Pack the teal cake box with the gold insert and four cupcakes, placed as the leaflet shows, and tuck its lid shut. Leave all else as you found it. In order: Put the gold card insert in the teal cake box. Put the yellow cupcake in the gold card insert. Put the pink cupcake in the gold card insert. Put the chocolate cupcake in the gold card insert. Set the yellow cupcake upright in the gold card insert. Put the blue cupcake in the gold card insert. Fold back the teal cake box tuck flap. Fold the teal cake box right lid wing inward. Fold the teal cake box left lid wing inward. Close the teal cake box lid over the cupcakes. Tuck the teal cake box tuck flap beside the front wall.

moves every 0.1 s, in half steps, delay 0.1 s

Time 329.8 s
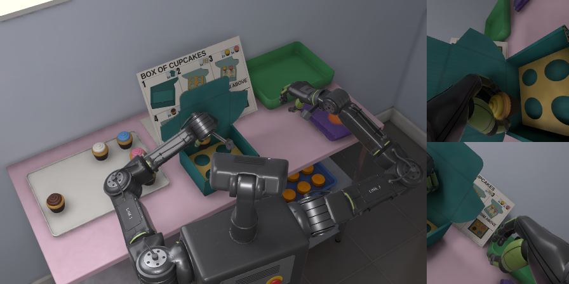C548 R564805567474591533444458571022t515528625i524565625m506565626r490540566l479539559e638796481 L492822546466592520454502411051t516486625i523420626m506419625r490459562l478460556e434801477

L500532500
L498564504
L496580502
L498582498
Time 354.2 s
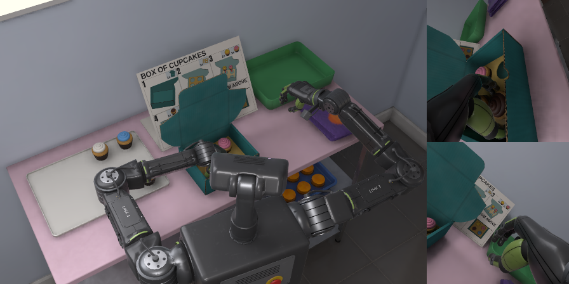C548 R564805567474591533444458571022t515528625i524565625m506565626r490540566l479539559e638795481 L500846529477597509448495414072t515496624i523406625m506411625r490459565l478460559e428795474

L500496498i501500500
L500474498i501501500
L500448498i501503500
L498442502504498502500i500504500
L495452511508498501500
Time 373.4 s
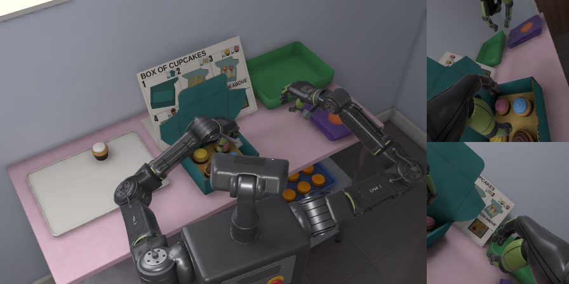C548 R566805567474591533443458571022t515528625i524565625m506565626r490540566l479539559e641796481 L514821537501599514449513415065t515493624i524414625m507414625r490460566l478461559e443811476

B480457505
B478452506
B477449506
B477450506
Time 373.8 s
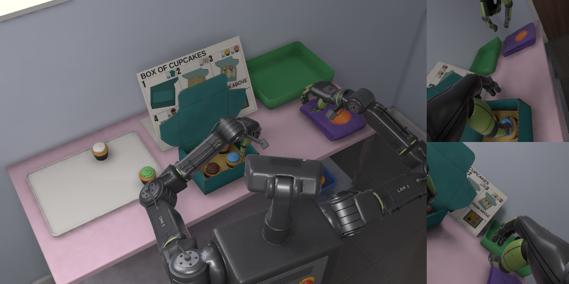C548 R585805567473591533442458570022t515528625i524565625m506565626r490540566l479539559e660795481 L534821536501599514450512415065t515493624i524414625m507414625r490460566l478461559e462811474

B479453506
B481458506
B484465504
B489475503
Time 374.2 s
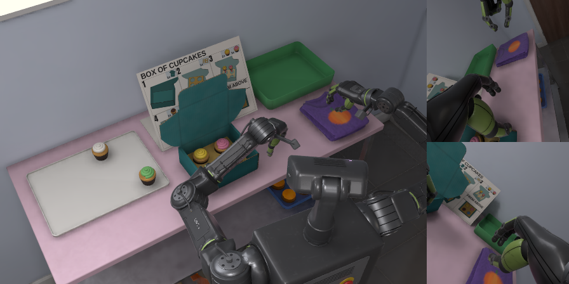C548 R606805567472591532441458569022t515528625i524565625m506565626r490540566l479539559e682796483 L555821535500599514451512414065t515493624i524414625m507414625r490460566l478461559e484811472

B494485502
hold
hold
hold
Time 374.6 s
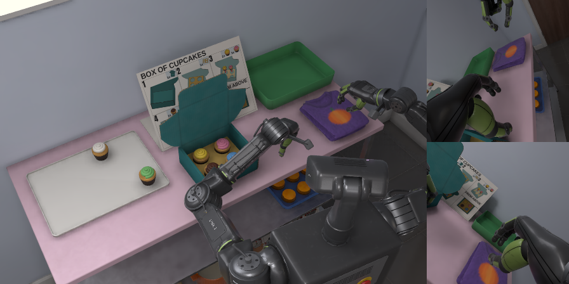C548 R613805567472591532441458568022t515528625i524565625m506565626r490540566l479539559e689797484 L562821535500599514452512413065t515493624i524414625m507414625r490460566l478461559e491811471

hold
hold
hold
hold
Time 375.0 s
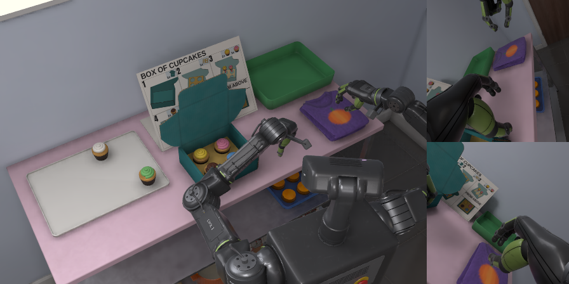C548 R612805567472591532441458569022t515528625i524565625m506565626r490540566l479539559e689796484 L561821535500599514452512413065t515493624i524414625m507414625r490460566l478461559e492811471

L496498496
hold
hold
R472486497 L471494491502496496500i500502500
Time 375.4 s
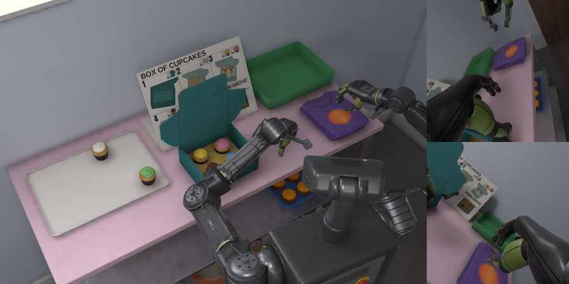C548 R612805567472591532441458569022t515528625i524565625m506565626r490540566l479539559e689796484 L561821535500599514452512413065t515493624i524414625m507414625r490460566l478461559e492811471

R441474499498502500500 L438490483501488490500t500496500i500503500m500502500r500500499l501500499
R409460500496502500500 L405488477500480482500i500504500m500504500r501500500l501500500
R389452501494502501500 L386486469499476476500m500502500r500500499
R381448499494502501500 L381486463501470472500t500498500m500502500r500500501
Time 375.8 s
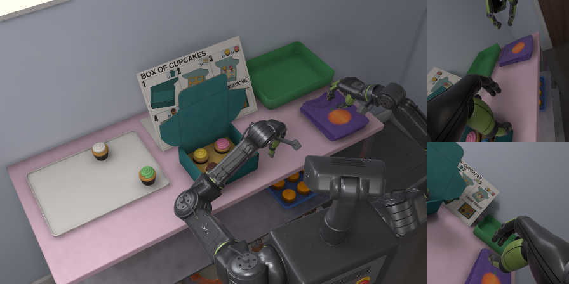C548 R601800567472591530441459570022t515528625i524565625m506565626r490540566l479539559e678807497 L550819532506599515461516410060t515491624i524416625m507415625r490460566l479461559e482814465

R385446497494504501500 L383486461500466468500t500496500i500502500m500501500r500500499l500500499
R389446497494504501500 L383484461500464466500t499500500i500500501m499500500r500500501l500500501
R387448499494504501500 L381484461500462464500t499500500m500501500
R385450499492502503500 L379486463502458462500i500499500l500500501
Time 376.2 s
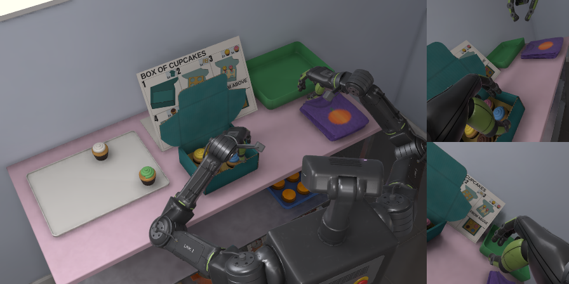C548 R575789567473593526443463573022t515528625i524565625m506565626r490540566l479539559e653806515 L524816525526595519489523403055t515488624i524418625m506417625r490460566l479461559e466822448

R383450499492502503500 L378488468502458462500
R383452499494504501500 L378486472500458462500
R383452499494504501500 L380486475500458462500
R385454499492504503500 L379486484502460462500
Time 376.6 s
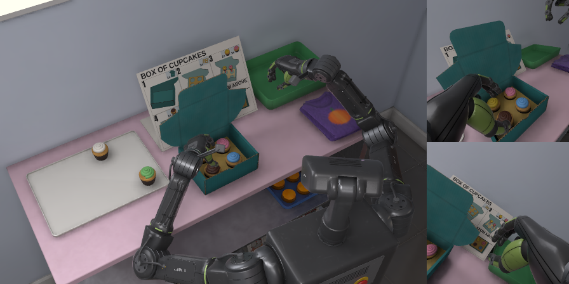C548 R549779568473594521445467577022t515528625i524565625m506565626r490540566l479539559e628795523 L498813519544584532527521406056t515489624i524418625m507418625r490460567l479461560e456828429

R385456497492502503500 L380486493502462464500
R383460497494502501500 L384486507500464468500
R383466497494504501500 L388486523501466470500
R385478495496502502500 L394486540501470474500
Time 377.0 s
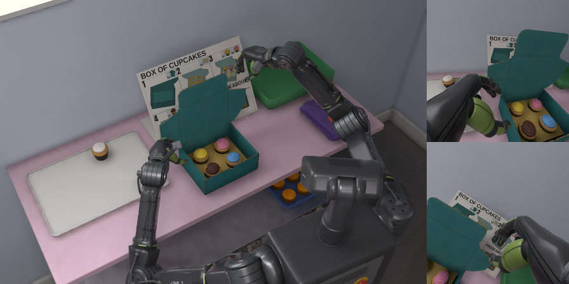C548 R523769567473595515447472580022t515528625i524565625m506565626r490540566l479539559e602781521 L471810518555570547558509419056t515489624i524418625m507418625r490460567l479461560e453829418

R390492490496502502500e409446446 L402486555501476478500
R412504490e432450451 L413484568500484486500
R441508493e456466463 L426484571499492494500
R473506497500500504500e476484483 L446488560500496500500
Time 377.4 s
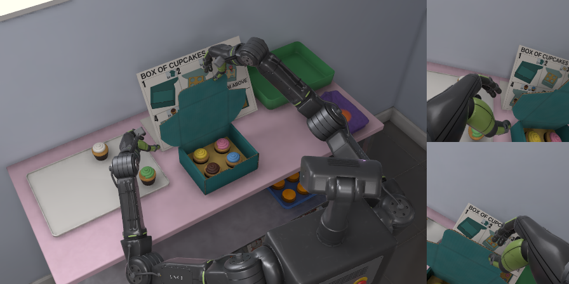C548 R498767565474596513448475582022t515528625i524565625m506565626r490540566l479539559e582768510 L448807530557559557572498431056t515489624i524417625m507418625r490460567l479461560e454825427

L465490546
L485492526
hold
hold
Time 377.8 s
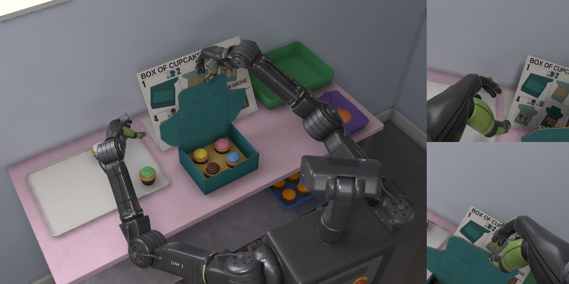C548 R495768565472595513448474582022t515528625i524565625m506565626r490540566l479539559e580767508 L438805541556559558573497432056t515489624i524417625m507418625r490460567l479461560e455818437

hold
hold
R504498500
L506498501
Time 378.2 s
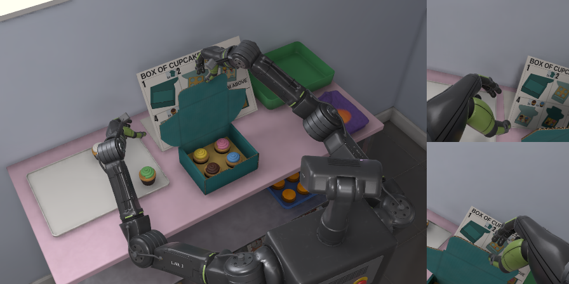C548 R494768565472595513448474582022t515528625i524565625m506565626r490540566l479539559e580767508 L438805541556559558573498432056t515489624i524417625m507418625r490460567l479461560e455818437

L508498501
hold
L504496500
hold
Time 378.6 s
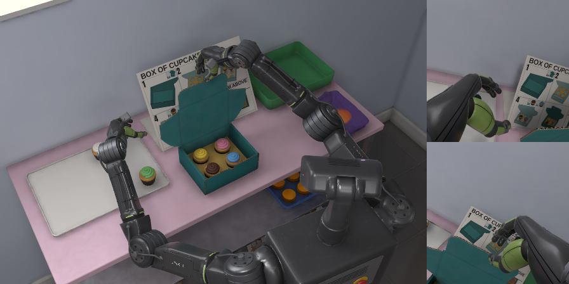C548 R494768565472595513448474582022t515528625i524565625m506565626r490540566l479539559e580767508 L439805541556559558573498432056t515489624i524417625m507418625r490460567l479461560e455818437

hold
R512508503494500497500t500506500i500495500m500494500
R519520508489500495500e493490495
R513532507487500493500i500495500m500494500e493492491
R508538503487502493500t500505500i500495500m500494500e487496491
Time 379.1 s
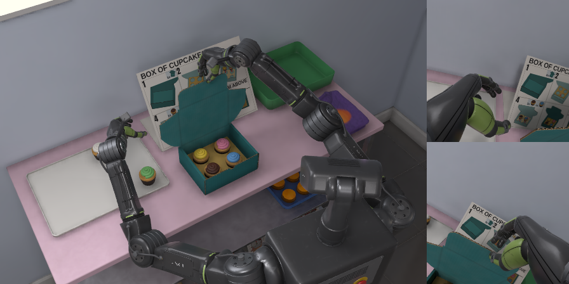C548 R496771566475596508448480583013t515533625i524561625m506560626r490540566l479539559e580766507 L439805541556559558573498432056t515489624i524417625m507418625r490460567l479461560e455818437

R502530498491500493500t500505500i500495500m500494500e482496484
R504520498493500495500t500505500i500494500m500494500e480494482
R504508496496500498500t500505500i500494500m500495500
R506502497500500500500t500505500i500494500
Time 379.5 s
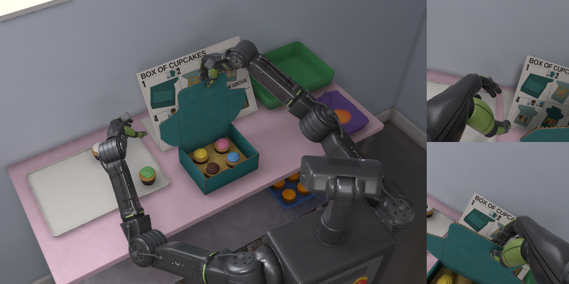C548 R496777566479598501448488584002t515538625i524555626m506554626r490540566l479539559e577765505 L439806541556559558573498432056t515489624i524417625m507418625r490460567l479461560e455818437

R509500495507500505500t501506498i499498499m500497498
R511502491513500509500t501513495i498495497m500494496r500500497l500500498
R513502488517500510500t502518492i497492495m499492494
R515502486519502512500m499492496r500500497l501500497
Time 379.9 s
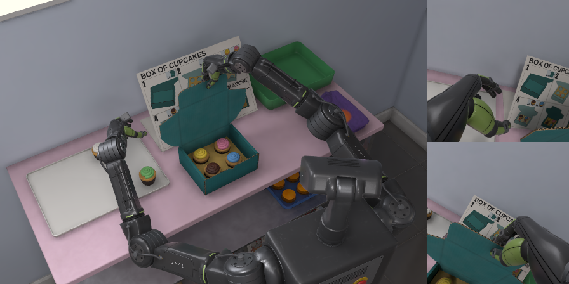C548 R497778565475597507448480583000t515539625i523553626m507553626r490540565l479539558e584768510 L439805541556559558573498432056t515489624i524417625m507418625r490460567l479461560e455818437

R516502482526502517500t501518493i498490496m499490495r500500497
R518502478533500522500t501516494r500500497l501501498
R519506474537500524500m499489495r500500497l501501498
R519512474541500527500
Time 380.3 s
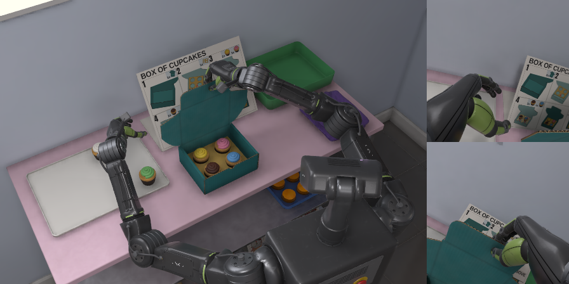C548 R499778562462588528453456576000t516541624i524554626m507553625r490540561l479540555e598776519 L439805541556559558573498432056t515489624i524417625m507418625r490460567l479461560e455818437

R519518476543500527500r500501497l500500498
R518522478543500527500
R516528482543500527500i497488495l500500498e535570506 Le500498504
R515534486543500527500
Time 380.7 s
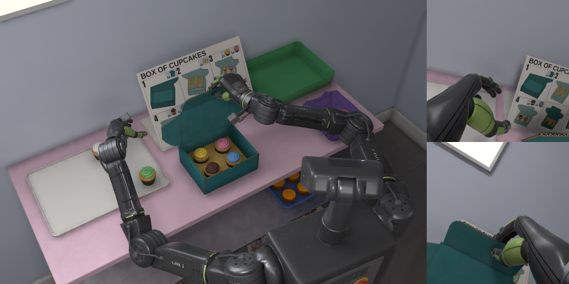C548 R502780557446565554466424556000t516541624i524555626m505553626r490540558l479540553e610789523 L439805541556559558573498432056t515489624i524417625m507418625r490460567l479461560e455818437

R513536490543502527500r500501498l500501498
R511538495541502527500
R512540497541502526500e506584483
R512538497541502526500m500488494r499502499l500501500e504572481
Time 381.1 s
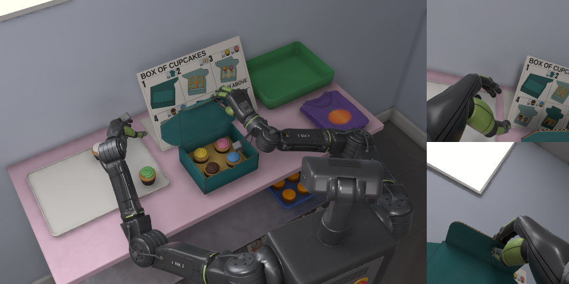C548 R504785554435532569483405528000t515541624i524555626m505553626r490541556l478541551e615807522 L439805541556559558573498432056t515489624i524417625m507418625r490460567l479461560e456818437

R508528499530502519500
R504516502
hold
hold
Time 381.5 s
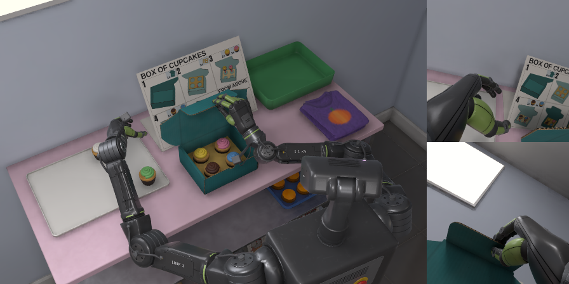C548 R505789553433512573494401510000t516541624i524554626m507553626r490543556l478542551e615817519 L439805541556559558573498432056t515489624i524417625m507418625r490460567l479461560e456818437

R509518495498502498500t500510497i499492498m499492497
R515534486496504496500t500502499i500498499m500498499
R513542488491504493500t500499500i500502500m500501500
R508542497485504492500t500497500i500505500m500503500
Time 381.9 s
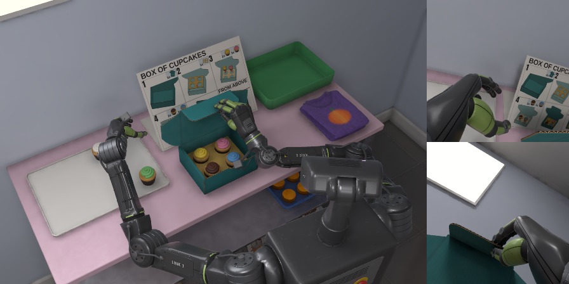C548 R506793550434514574493401512000t516540624i524554626m507554626r490543556l478542551e616819518 L439805541556559558573498432056t515489624i524417625m507418625r490460567l479461560e456818437

R504542504483502490500t500494500i500507500m500507500r500500501l500500501
R501540508483502490500t500486500i499512499m500512498r500498504l501498503
R497538512485502490500t500489500i500511499m499509497r500499503l501497504e498496502
R496534515485502490500t499494500i499509498m498504496r500498506l500499504
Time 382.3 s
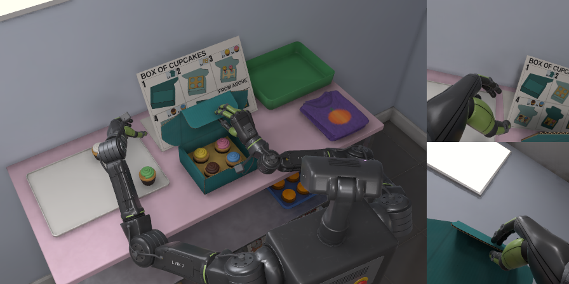C548 R507802550436527572486404524021t516531624i524565626m508569627r490541558l478541553e617822517 L439805541556559558573498432056t515489624i524417625m507418625r490460567l479461560e456818437

R497520512489502493500i500502499r500499505l500500502
Ri500498500m498494498r500500504l500500502
R502502504498500498500i500496501m498492499r500500502
R502502504m499491499r500500502l500500502
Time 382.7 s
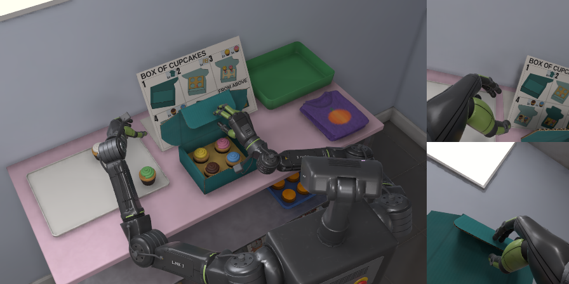C548 R506805551437533570483406529029t515528624i524569625m506574625r490540564l478540556e617821518 L439805541556559558573498432056t515489624i524417625m507418625r490460567l479461560e456818437

Rm499490499r500500502
Ri500499500m500491499r500500502l501500502
R504500500t500493500i500506500m500499499
R517490476t500484500i500516500m500513500
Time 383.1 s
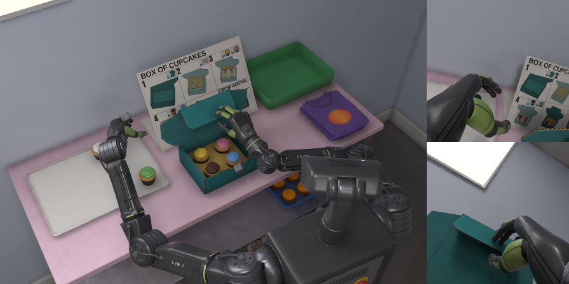C548 R506805551437533570483406529024t515528624i524566625m505566625r490540566l478540559e617820518 L439805541556559558573498432056t515489624i524417625m507418625r490460567l479461560e456818437

R536478448m500517500l500499501
R549470434496500500500m500515500e526494501
R553468438492500501500m501509499e527488503
R564466461484498502500m501504500e545482505
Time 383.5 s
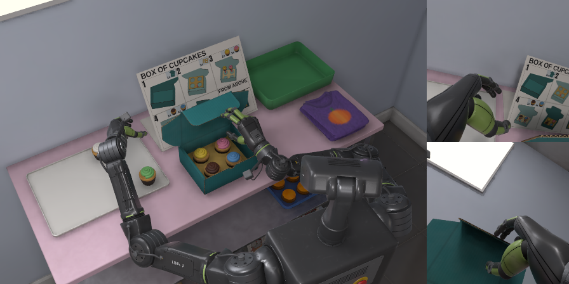C548 R514801540437535569483407531056t515512624i524582625m505584625r490540566l478539560e622821518 L439805541556559558573498432056t515489624i524417625m507418625r490460567l479461560e455818437

R577464489472496503500m501499501e567472504
R586466526462492504500m500496501e591460500
R585474555454490503500e604452492
R572486582446490504500e595448487
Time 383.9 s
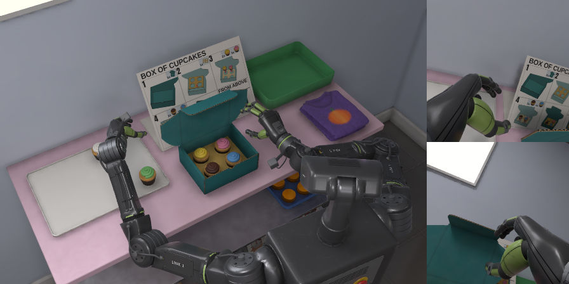C548 R530795540433548556483416552057t515512624i524582625m506584625r490540566l478539560e636815518 L439805541556559558573498432056t515489624i524417625m507418625r490460567l479461560e456818437

R556496600442490507500e571450486
R539504608440488507500e547456491
R523510610438488507500e514454502
R513514611440490507500e487460512
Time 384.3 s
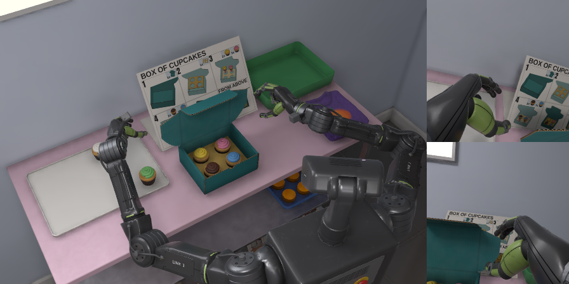C548 R541796561427564525481446582056t515511624i524582625m506583625r490540566l478539560e652804516 L439805541556559558573498432056t515489624i524417625m507418625r490460567l479461560e456818437

R507518612444490506500e458482519
R500518603452490505500e436496523
R492522587460492505500
R487520578468494504500
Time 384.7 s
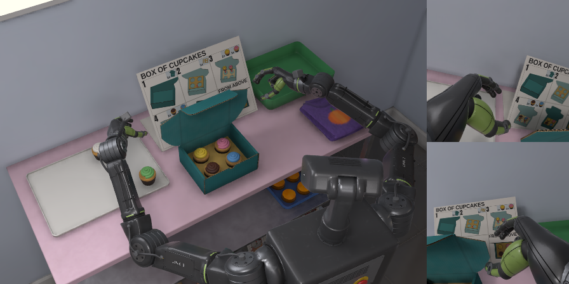C548 R542800584423563493476481595056t515511624i524582625m506583625r490540566l478539560e645799519 L439805541556559558573498432056t515489624i524417625m507418625r490460567l479461560e456818437

R486518572474496503500
R483518560478496501500
R483516544484498500500
R490510519
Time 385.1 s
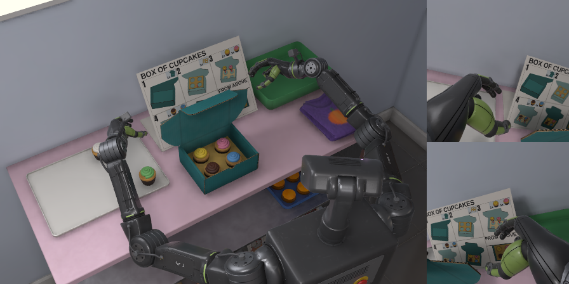C548 R538803599422559478472499596056t515511624i524582625m506583625r490540566l478539560e626797523 L439805541556559558573498432056t515489624i524417625m507418625r490460567l479461560e455818437

hold
hold
hold
hold
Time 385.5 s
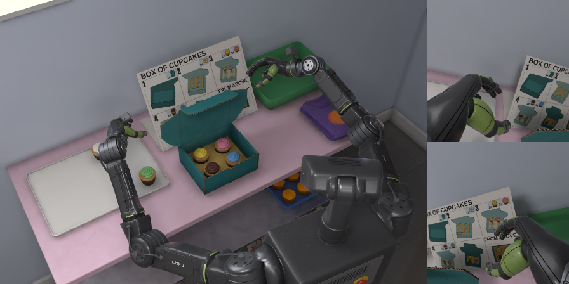C548 R538804600422559478473500596056t515511624i524582625m506583625r490540566l478539560e620795523 L439805541556559558573498432056t515489624i524417625m507418625r490460567l479461560e455818437

hold
R500500498 L500498498
R502500498
hold
hold
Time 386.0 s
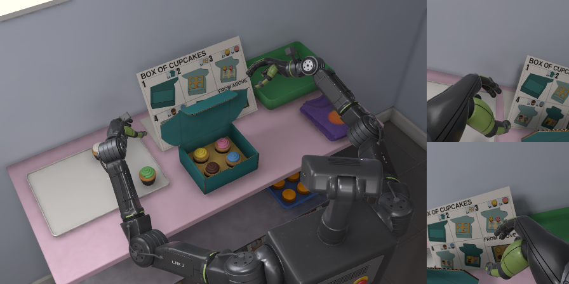C548 R538804600422559478473500596056t515511624i524582625m506583625r490540566l478539560e620795523 L439805541556559558573498432056t515489624i524417625m507418625r490460567l479461560e455818437

R504498496500520502500 L506498497504482500500
R503500492501538506500 L512498497506462499500
R502502484501544508500 L518496496508456499500
R500502484501546508500e534518494 L520494496508456499500
